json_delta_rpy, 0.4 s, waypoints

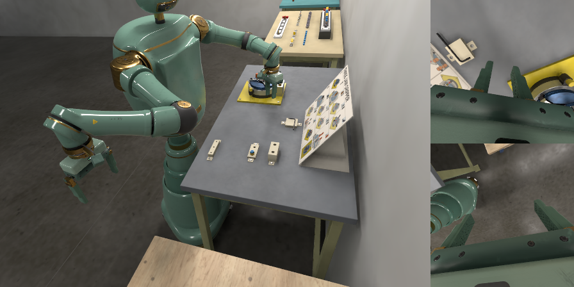R 162 -579 274, 0 0 -100, 0 -100 0, 110. L 405 277 135, 0 1 -100, -85 53 0, 34. Base. Camera 732 -873 805, -40 67 -63, 89 44 -10

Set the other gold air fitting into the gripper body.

{"right": {"position": {"x": 0.0, "y": -0.1, "z": -0.1}, "rotation": {"roll": 0.1, "pitch": 0.0, "yaw": 0.0}}, "left": {"position": {"x": 7.4, "y": -139.6, "z": -18.5}, "rotation": {"roll": -0.4, "pitch": 0.2, "yaw": 4.2}}}
